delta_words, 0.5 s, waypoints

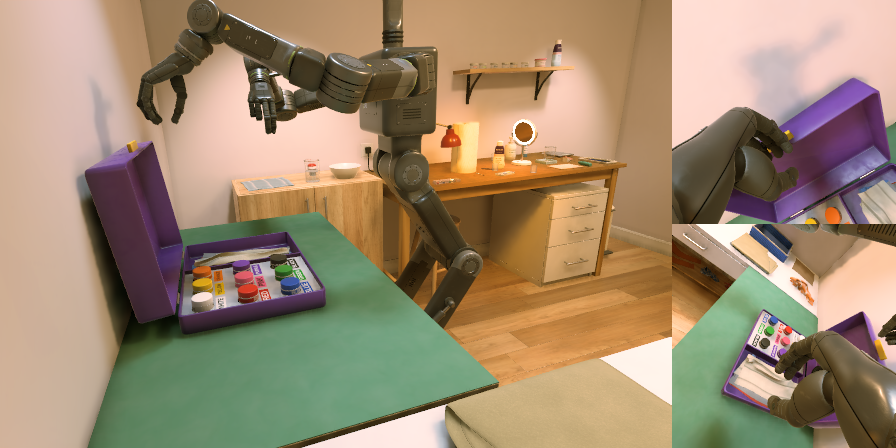R -199 88 1212, 1 100 -5, 21 -5 -98, 28, tips 15 25 124, 23 69 125, 6 69 125, -10 40 66, -22 39 60. L -375 32 909, -9 99 8, 96 7 26, 19, tips 15 -31 124, 21 -64 125, 4 -66 125, -12 -67 122, -28 -70 109. Base. Camera 440, -1 31 95, 100 4 0

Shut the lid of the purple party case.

R right 0 tipaway 0 close 1t500500500i500500500m500501500r500500500l501500499 L left 24 down 4 near 21 tipaway 0 open 5t499504500i500498501m500500501r500500500l500500500 B501500500
